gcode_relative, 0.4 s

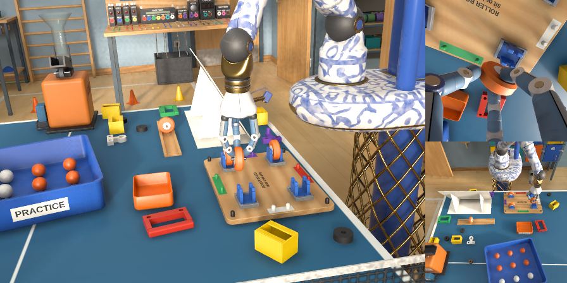R 448 277 148, 1 -1 -100, 10 100 -1, 26, tips 0 -30 147, 15 6 149, -16 6 149. Base. Camera 654 1239 566, -14 -92 -37, -98 17 -5

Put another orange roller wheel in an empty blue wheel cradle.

G91 G1 X-8.1 Y15.6 Z-20.7 A0.3 B0.0 C3.9 S11.8
